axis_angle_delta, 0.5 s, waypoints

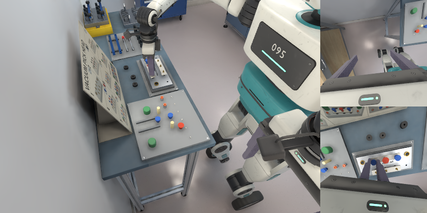R 421 -356 58, 0 0 -100, -34 -94 0, 20. L 340 275 250, 0 0 -100, 0 -100 0, 128. Base. Camera 568 323 653, -16 -60 -78, -95 30 -4

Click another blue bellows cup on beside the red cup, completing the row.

right position: 0.0 0.0 -0.1; rotation: -0.96 -0.13 -0.24 0.1; gripper: 3.5
left position: 0.0 0.0 0.0
base: 0.0 0.0 0.0
